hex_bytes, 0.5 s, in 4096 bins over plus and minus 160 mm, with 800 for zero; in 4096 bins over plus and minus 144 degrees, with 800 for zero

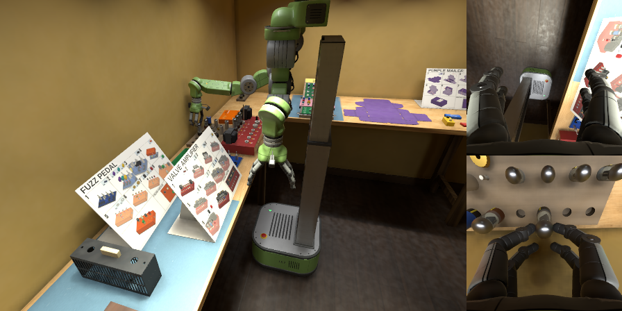R -266 625 1456, -12 99 3, -30 -1 -95, 26, tips 18 -21 147, 18 22 147, -18 18 146, -18 -18 146. L 109 519 683, 0 100 0, -98 0 18, 126, tips 18 74 147, 18 -74 147, -18 -74 147, -18 74 147. Base. Camera 722, -2 51 86, 100 4 0

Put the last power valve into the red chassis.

7E87F9724802801807EF480084C7E58007A37E68007B17ED80084C7EC800800800800800800000800800800800800800800800800800800800800800800
